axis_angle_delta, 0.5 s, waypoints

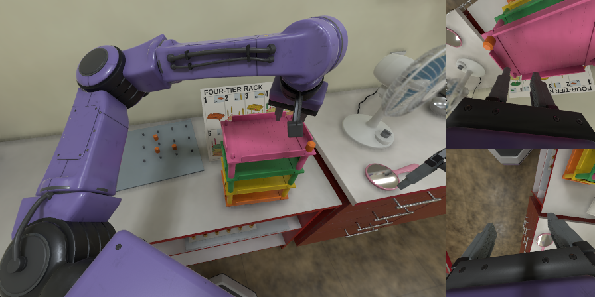R 400 -234 372, 0 0 -100, 56 83 0, 94. L 507 50 375, 41 0 -91, -5 100 -2, 38. Base. Head 27 51. Camera 118 34 691, 56 28 -78, 45 -89 0

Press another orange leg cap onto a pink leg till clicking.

right position: 0.0 0.0 0.0; rotation: -0.98 0.21 -0.02 0.1
left position: 0.4 20.2 -4.7; rotation: -0.17 0.52 0.84 21.9
base: 0.0 0.0 0.0
